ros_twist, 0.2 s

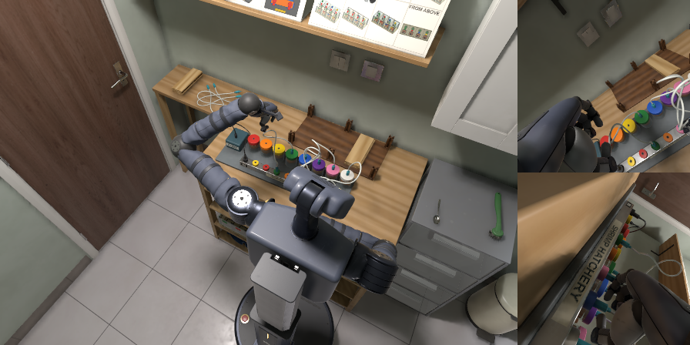R 453 125 943, 97 -16 -17, 16 99 0, 12, tips 18 28 107, 17 66 108, 7 43 75, -10 40 67, -21 39 60. L 421 324 1228, 1 0 -100, -100 0 -1, 15, tips 17 -26 106, 17 -69 107, 7 -44 74, -10 -40 66, -21 -39 59. Base. Camera -383 -126 2204, 49 31 -81, 50 -86 -3

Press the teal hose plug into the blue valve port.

right_twist: {linear: {x: 0.000, y: 0.004, z: 0.004}, angular: {x: 0.00, y: 0.00, z: 0.00}}
right_gripper: {position: 0.006}
right_thumb: {thumb_x: 0.003, thumb_y: 0.021, thumb_z: 0.002}
right_index: {index_x: 0.005, index_y: -0.026, index_z: 0.000}
right_middle: {middle_x: 0.000, middle_y: 0.000, middle_z: 0.000}
right_ring: {ring_x: 0.000, ring_y: 0.000, ring_z: 0.000}
right_little: {little_x: 0.000, little_y: 0.000, little_z: 0.000}
left_twist: {linear: {x: 0.000, y: 0.000, z: 0.000}, angular: {x: 0.00, y: 0.00, z: 0.00}}
left_gripper: {position: 0.015}
left_thumb: {thumb_x: 0.000, thumb_y: 0.000, thumb_z: 0.000}
left_index: {index_x: 0.000, index_y: 0.000, index_z: 0.000}
left_middle: {middle_x: 0.000, middle_y: 0.000, middle_z: 0.000}
left_ring: {ring_x: 0.000, ring_y: 0.000, ring_z: 0.000}
left_little: {little_x: 0.000, little_y: 0.000, little_z: 0.000}
cmd_vel: {linear: {x: 0.000, y: 0.000}, angular: {z: 0.00}}
